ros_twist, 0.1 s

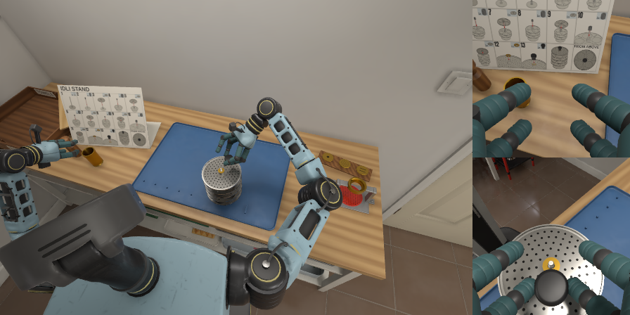R 462 -115 255, -38 65 -66, 86 51 0, 46, tips 19 -31 131, 19 31 131, -19 20 130, -19 -20 130. L 481 470 272, 76 0 -64, 0 -100 0, 34, tips 19 25 131, 19 -25 131, -19 -26 131, -19 26 131. Base. Camera -13 -201 892, 60 6 -80, 6 -100 -4

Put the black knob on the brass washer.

right_twist: {linear: {x: -0.013, y: 0.025, z: -0.002}, angular: {x: 0.00, y: 0.00, z: 0.00}}
right_gripper: {position: 0.046}
right_thumb: {thumb_x: 0.000, thumb_y: 0.000, thumb_z: 0.000}
right_index: {index_x: 0.000, index_y: 0.000, index_z: 0.000}
right_middle: {middle_x: 0.000, middle_y: 0.000, middle_z: 0.000}
right_ring: {ring_x: 0.000, ring_y: 0.000, ring_z: 0.000}
left_twist: {linear: {x: 0.000, y: 0.000, z: 0.000}, angular: {x: 0.00, y: 0.00, z: 0.00}}
left_gripper: {position: 0.034}
left_thumb: {thumb_x: 0.000, thumb_y: 0.000, thumb_z: 0.000}
left_index: {index_x: 0.000, index_y: 0.000, index_z: 0.000}
left_middle: {middle_x: 0.000, middle_y: 0.000, middle_z: 0.000}
left_ring: {ring_x: 0.000, ring_y: 0.000, ring_z: 0.000}
cmd_vel: {linear: {x: 0.000, y: 0.000}, angular: {z: 0.00}}
